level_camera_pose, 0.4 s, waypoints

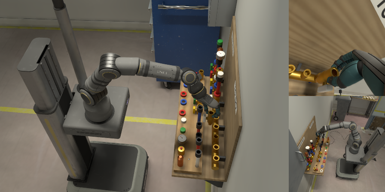R 212 1121 846, 5 100 -4, 81 -6 -58, 19, tips 13 22 105, 20 54 106, 6 53 105. Base. Camera 1348, -5 76 65, 100 7 0
R553780462505600496581494442019t500500500i500500500m500500500 B500500500

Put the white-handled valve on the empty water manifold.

R555785429505600496581494442004t502515496i499492498m500495498
